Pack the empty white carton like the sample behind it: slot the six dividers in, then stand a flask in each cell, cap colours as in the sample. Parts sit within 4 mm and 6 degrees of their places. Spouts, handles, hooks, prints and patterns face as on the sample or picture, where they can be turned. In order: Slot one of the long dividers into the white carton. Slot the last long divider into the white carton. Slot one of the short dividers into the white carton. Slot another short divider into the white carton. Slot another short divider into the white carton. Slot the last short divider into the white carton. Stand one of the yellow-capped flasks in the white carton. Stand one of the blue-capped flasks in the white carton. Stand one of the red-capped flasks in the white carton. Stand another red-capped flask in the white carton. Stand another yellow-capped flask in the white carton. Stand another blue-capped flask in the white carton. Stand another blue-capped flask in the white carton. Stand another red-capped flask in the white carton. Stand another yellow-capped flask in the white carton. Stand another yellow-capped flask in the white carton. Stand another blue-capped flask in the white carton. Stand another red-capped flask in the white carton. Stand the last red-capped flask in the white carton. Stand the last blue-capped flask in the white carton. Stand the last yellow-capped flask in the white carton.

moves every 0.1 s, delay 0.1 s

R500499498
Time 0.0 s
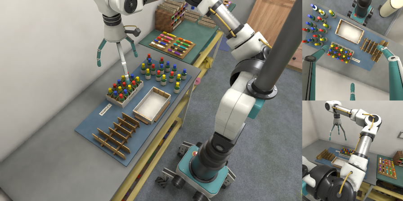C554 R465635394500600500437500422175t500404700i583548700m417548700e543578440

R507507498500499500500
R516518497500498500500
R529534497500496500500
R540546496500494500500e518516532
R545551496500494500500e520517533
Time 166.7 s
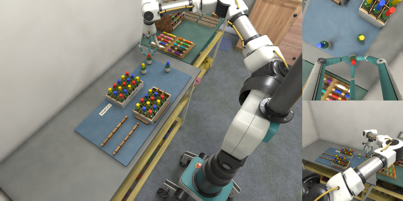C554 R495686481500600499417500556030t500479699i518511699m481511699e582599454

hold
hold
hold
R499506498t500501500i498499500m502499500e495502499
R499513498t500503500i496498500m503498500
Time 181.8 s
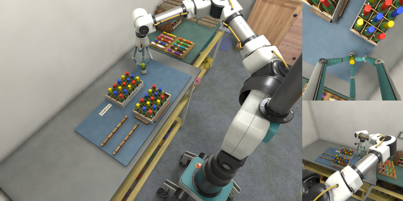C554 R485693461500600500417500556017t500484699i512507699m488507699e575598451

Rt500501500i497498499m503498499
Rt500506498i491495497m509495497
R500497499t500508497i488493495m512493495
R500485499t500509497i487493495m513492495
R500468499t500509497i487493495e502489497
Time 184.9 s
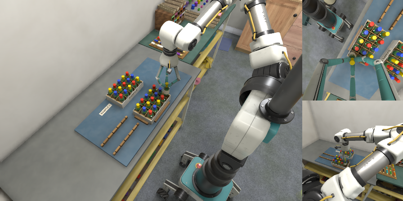C554 R517676405500600500417500556012t500486698i510505698m490506699e594576447

R500521499
R500530498501500500500
R500534499e489513505
R500534499m517487492
R500526499
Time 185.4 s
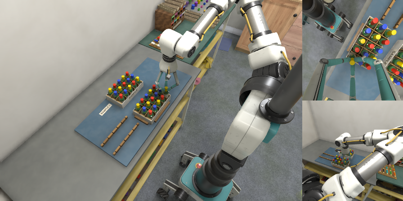C554 R517687405500600501417499556012t500486698i510505698m490506699e590580448

R501519498
hold
hold
hold
hold
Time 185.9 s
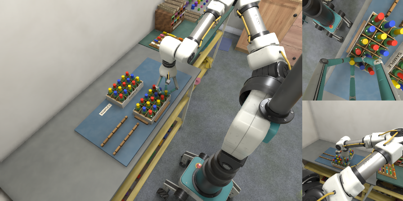C554 R517692405499600501417499556012t500486698i510505698m490505699e588582449

Rt500510497i487492495m513491494
R500498499t500503499i496497498m505497498
Rt500499500i501500500m499500500
R500497499t500499500i501501500m499501500
R500491499t500499500i501501500m498501500
R500482499t500498500i501501500m498501500
R500469498t500494500i506504500m494503500
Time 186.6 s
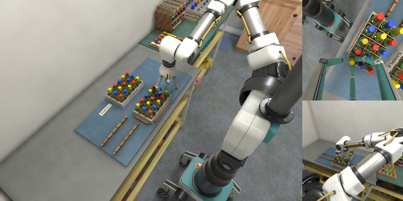C554 R517692405499600501417499556016t500484698i512506699m488507699e589582449

R500458498t500488500i512507500m489507500
R501449499t500483501i516509501m485509501e520480493
R504444502t500481501i517510501m484510501e524480493
R514447508499500499500t500482501i516509500m484509500e534485497
R524456515t500483500i516509500m484509500
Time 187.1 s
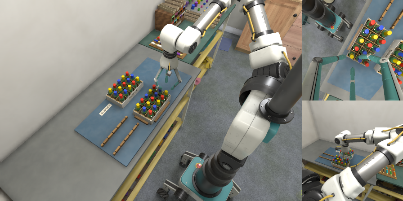C554 R517677406499600501417499556055t500464699i529516700m472516700e594576447

R530471519t500483500i515509500m484509500
R530484520t500483500i515509500m485509500
R522493514t500483500i515509500m485509500
Rt500483500i515509500m485509500
Rt500483500i515509500m485509500
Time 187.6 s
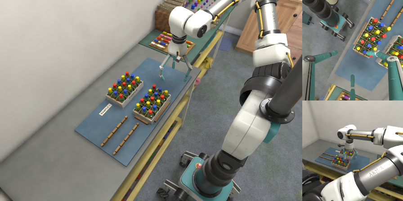C554 R526666412499600500417500556113t500435700i553531700m447531700e609576449

Rt500484500i515508500m485508500
Rt500488500i512507500m488507500
Rt500495500
Rt500499500
hold
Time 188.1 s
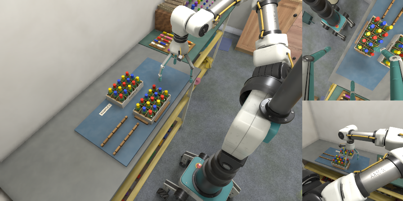C554 R528666413500600500417500556162t500412700i575543700m425543700e610576449

hold
hold
hold
hold
hold
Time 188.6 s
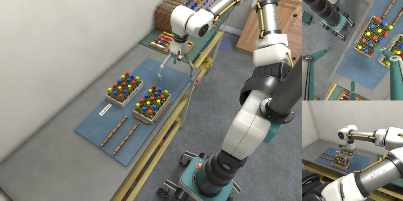C554 R528666413500600500417500556162t500413700i576544700m424544700e610576449

hold
hold
hold
hold
hold
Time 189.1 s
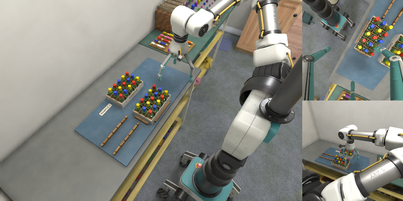C554 R528666413500600500417500556162t500413700i576544700m424544700e610576449

done
